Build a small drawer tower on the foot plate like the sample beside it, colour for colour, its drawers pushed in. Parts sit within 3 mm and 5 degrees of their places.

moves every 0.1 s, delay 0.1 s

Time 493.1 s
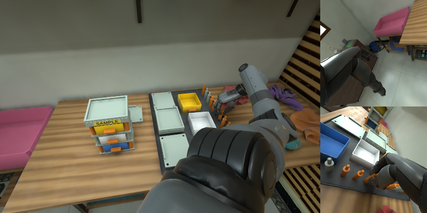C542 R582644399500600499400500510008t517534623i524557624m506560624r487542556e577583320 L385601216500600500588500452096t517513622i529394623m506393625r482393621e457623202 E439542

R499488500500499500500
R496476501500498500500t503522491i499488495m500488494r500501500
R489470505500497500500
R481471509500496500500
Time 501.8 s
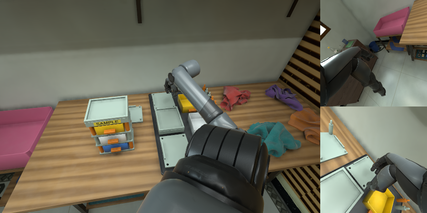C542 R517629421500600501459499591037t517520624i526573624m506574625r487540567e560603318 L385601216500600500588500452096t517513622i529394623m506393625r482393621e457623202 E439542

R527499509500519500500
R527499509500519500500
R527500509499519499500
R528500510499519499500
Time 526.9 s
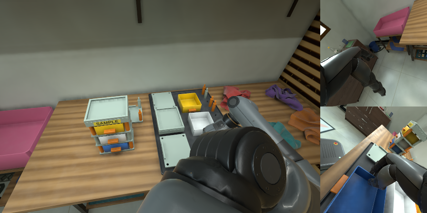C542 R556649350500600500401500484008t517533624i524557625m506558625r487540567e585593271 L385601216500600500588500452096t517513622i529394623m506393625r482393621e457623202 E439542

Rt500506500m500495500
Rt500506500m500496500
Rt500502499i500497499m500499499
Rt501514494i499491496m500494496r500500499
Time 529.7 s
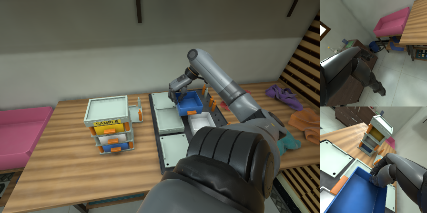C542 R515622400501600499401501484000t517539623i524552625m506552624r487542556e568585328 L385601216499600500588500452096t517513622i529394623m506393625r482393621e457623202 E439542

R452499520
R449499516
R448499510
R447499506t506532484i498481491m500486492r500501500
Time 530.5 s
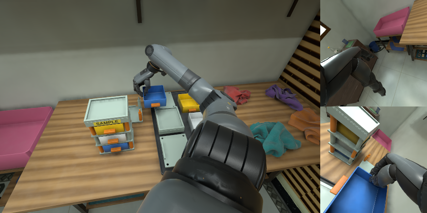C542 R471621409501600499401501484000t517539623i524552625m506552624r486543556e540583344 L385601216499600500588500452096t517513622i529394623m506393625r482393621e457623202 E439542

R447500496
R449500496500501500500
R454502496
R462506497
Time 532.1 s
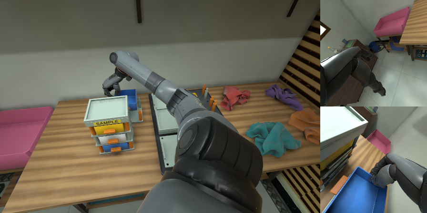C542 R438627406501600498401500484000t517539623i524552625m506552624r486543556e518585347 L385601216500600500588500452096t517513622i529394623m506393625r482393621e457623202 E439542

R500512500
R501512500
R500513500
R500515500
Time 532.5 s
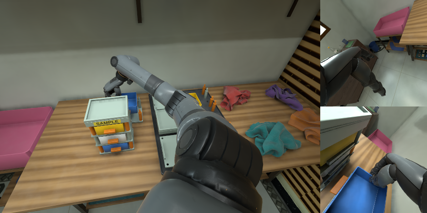C542 R439633406501600498401500484000t517539623i524552625m506552624r486543556e517586346 L385601216500600500588500452096t517513622i529394623m506393625r482393621e457623202 E439542

R500517500
R500518500
R500518500
R500517500t507532484i498480490m500487493
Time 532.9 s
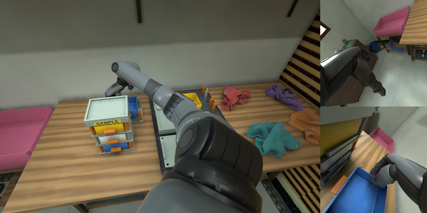C542 R438642406500600497401500484000t517539623i524552625m506552624r486543556e515588345 L385601216500600500588500452096t517513622i529394623m506393625r482393621e457623202 E439542

R500516500
R500512501
R500509501
R500505501
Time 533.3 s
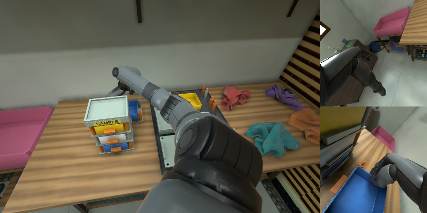C542 R438647407501600498401500484000t517538623i524552625m506552624r486543556e513589344 L385601216500600500588500452096t517513622i529394623m506393625r482393621e457623202 E439542

R500503501
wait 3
Rt503517494i499490496m500494497
R500500501t499500500i500499500m500499500
R500499501t500499500i500501500m500501500
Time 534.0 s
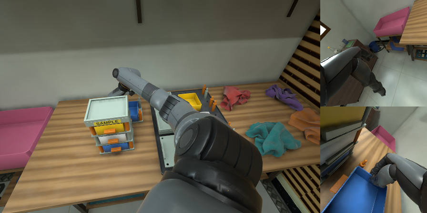C542 R438647407500600498401500484000t518538623i524552625m506552624r486543556e512589344 L385601217500600500588500452096t517513622i529394623m506393625r482393621e457623202 E439542

Rt500499500i500502500m500502500
R500499500t500499499i500502499m500502499
R500496500t500498499i500503499m500503499
R500486499t500492499i501510499m500509500r500499504
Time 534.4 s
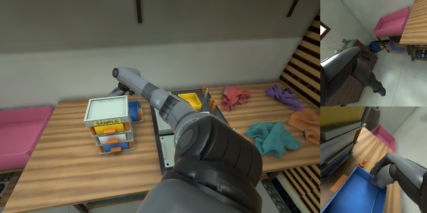C542 R438647407501600498401500484002t517535623i524554625m506554624r486543556e513589344 L385601216500600500588500452096t517513622i529394623m506393625r482393621e457623202 E439542

R500476499500501500500t500488500i501514500m500514501r500499505
R501468499500502500500t500491500r500499505e513492505
R505464499500503500500t500495501r500499505e518491505
R516466495500506500500r500499505
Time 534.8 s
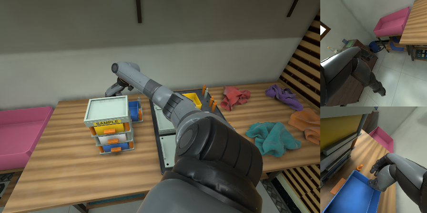C542 R439636407501600498401500486026t517525623i525568624m506567624r487542561e519586346 L385601216500600500588500452096t517513622i529394623m506393625r482393621e457623202 E439542

R528469492499509500500r500499504
R539473489499512500500
R546476487500513500500
R549478485500514500500r500500501
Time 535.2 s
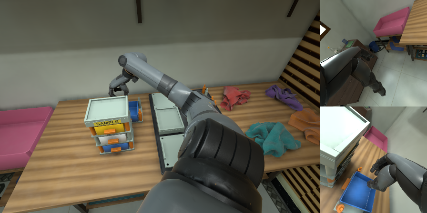C542 R452623403501600498400501501028t517524624i525569625m506568625r487541566e541586343 L385601216500600500587500452096t517513622i529394623m506393625r482393621e457623202 E439542

R549478485499515500500
R549479486499515500500
R550479487499515500500
R549480487499514500500
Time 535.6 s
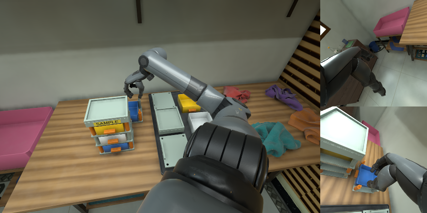C542 R474613397500600498403500523028t517524624i525569625m506568625r487541567e562586333 L385601216500600500587500452096t517513622i529394623m506393625r482393621e457623202 E439542

R548481487499513500500
R541483489499511500500
R532487492499508499500
R518493496500504499500
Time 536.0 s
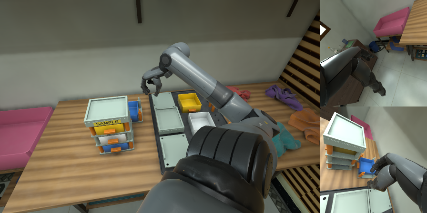C542 R494605392499600498409500542028t517524624i525569625m506568625r487541567e572587322 L385601217500600500588500452096t517513622i529394623m506393625r482393621e457623202 E439542

hold
R501501501
R500501501499500500500
hold
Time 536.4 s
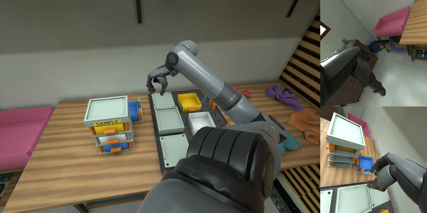C542 R496604392499600498410500543028t517524624i525569625m506568625r487541567e573588321 L385601216500600500587500452096t517513622i529394623m506393625r482393621e457623202 E439542

hold
R500498499 L500498500
R500491500e500492500 L500491500e499492500
R500483500e500483500 L500482500e499483500
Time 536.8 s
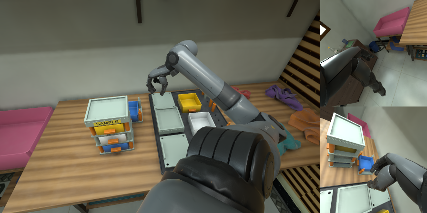C542 R496604391499600497410500543028t517524624i525569625m506568625r487541567e573587321 L385601216500600500588500452096t517513622i529394623m506393625r482393621e456622202 E439542

R500477500e500478500 L500477500e498478501
R501476499e500478501 L500476499e497478501
R500477500e500479500 L500478499e498479500
R500483500e500481499 L500484500e504481499
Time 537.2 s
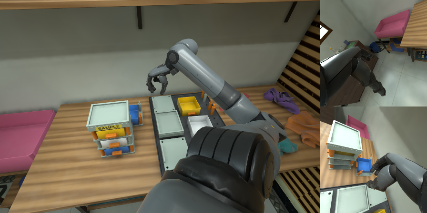C542 R496602392499600497410500543028t517524624i525569625m506568625r487541567e573587322 L385600216499600500588501452096t517513622i529394623m506393625r482393621e455623202 E439542

R500493500e500488498 L500493500e506488498
hold
hold
hold
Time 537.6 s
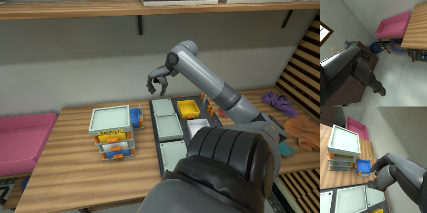C542 R496604392499600497410500543028t517524624i525569625m506568625r487541567e573588321 L385601216500600500587500452096t517513622i529394623m506393625r482393621e457623202 E439542

hold
hold
B500500498
R500499500 B500500494
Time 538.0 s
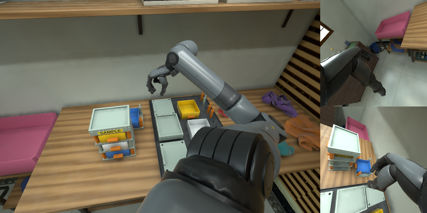C542 R496604392499600497410500543028t517524624i525569625m506568625r487541567e573587321 L385601216500600500588500452096t517513622i529394623m506393625r482393621e457623202 E439542

B500500488
B500500483
B500500478
R501500500 L500499501 B500500474
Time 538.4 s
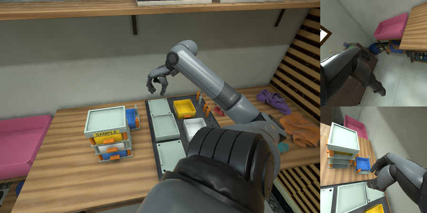C542 R496604392499600497410500543028t517524624i525569625m506568625r487541567e573587321 L385601216500600500588500452096t517513622i529394623m506393625r482393621e457623202 E439542

B500500469
R501500500 B500500465
B500500461
B500500457
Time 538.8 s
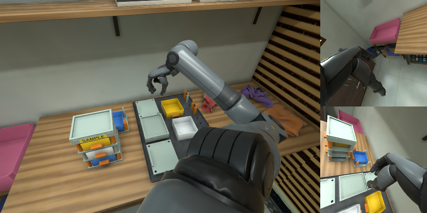C542 R496604392499600497410500543028t517524624i525569625m506568625r487541567e573587321 L385601217500600500588500452096t517513622i529394623m506393625r482393621e457623202 E439542

B500500453
B500500449
R501500500 B500500445
B500500441
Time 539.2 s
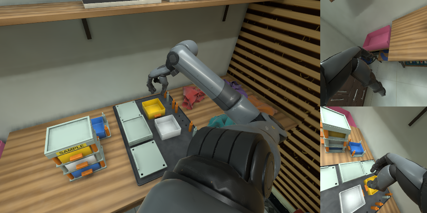C542 R497604392499600497410500543028t517524624i525569625m506568625r487541567e571587322 L385601217500600500588500452096t517513622i529394623m506393625r482393621e457623201 E439542

L501500501 B500500438
B500500435
B500500432
B500500428
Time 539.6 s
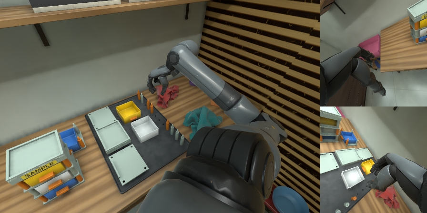C542 R497604392499600497410500543028t517524624i525569625m506568625r487541567e573587321 L385601217500600500588500452096t517513622i529394623m506393625r482393621e457623202 E439542

B500500425
B500500423
B500500422
R501499499 B500500420
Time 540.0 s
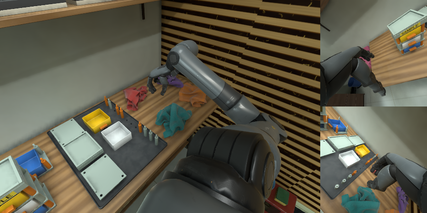C542 R497604392499600497410500543028t517524624i525569625m506568625r487541567e570588323 L385601217500600500588500452096t517513622i529394623m506393625r482393621e458623200 E439542

B500500417
B500500415
B500500414
B500500413
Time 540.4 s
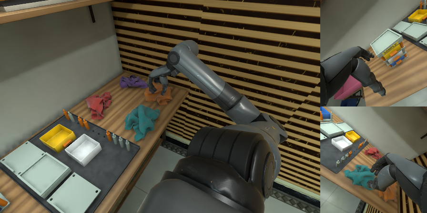C542 R497604391499600497410500543028t517524624i525569625m506568625r487541567e573588321 L385601217500600500588500452096t517513622i529394623m506393625r482393621e457623202 E439542

R500500500 B500500413
B500500413
B500500413
B500500412
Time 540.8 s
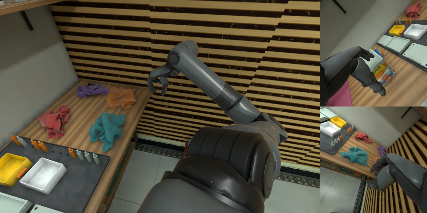C542 R497604392499600497410500543028t517524624i525569625m506568625r487541567e573588321 L385601217500600500588500452096t517513622i529394623m506393625r482393621e457623202 E439542

B500500414
L500500500 B500500414
B500500415
B500500416
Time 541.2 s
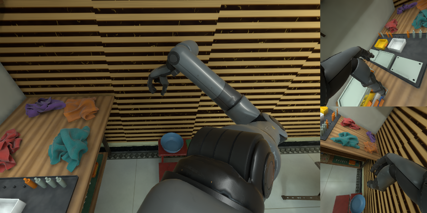C542 R497604392499600497410500543028t517524624i525569625m506568625r487541567e570588323 L385601217500600500588500452096t517513622i529394623m506393625r482393621e458623200 E439542

B500500418
B500500420
B500500422
B500500424
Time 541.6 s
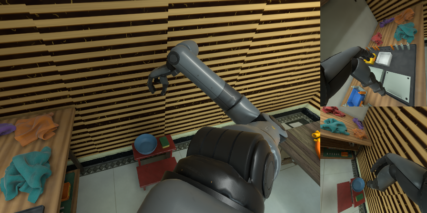C542 R497604392499600497410500543028t517524624i525569625m506568625r487541567e573588321 L385601217500600500588500452096t517513622i529394623m506393625r482393621e457623202 E439542

B500500428
B500500430
L500500499 B500500433
B500500436
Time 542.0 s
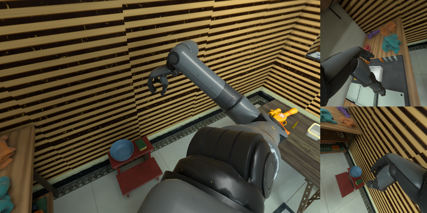C542 R497604392499600497410500543028t517524624i525569625m506568625r487541567e571588322 L385601217500600500587500452096t517513622i529394623m506393625r482393621e457623201 E439542

B500500440
R499500500 B500500444
B500500447
B500500451
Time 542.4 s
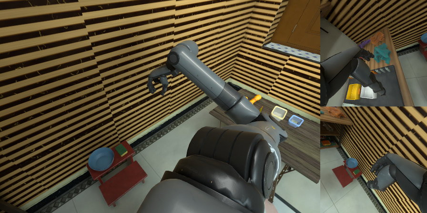C542 R497604392499600497410500543028t517524624i525569625m506568625r487541567e573588321 L385601217500600500588500452096t517513622i529394623m506393625r482393621e457623202 E439542

B500500455
L500500499 B500500459
B500500463
R499499499 B500500468
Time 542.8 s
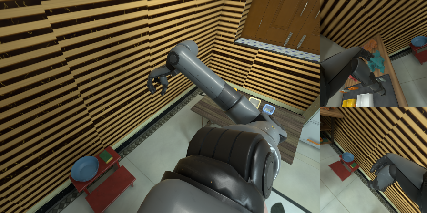C542 R497604392499600497410500543028t517524624i525569625m506568625r487541567e573588321 L385601217500600500587500452096t517513622i529394623m506393625r482393621e457623202 E439542

B500500473
B500500478
B500500482
R499500500 L500500499 B500500487
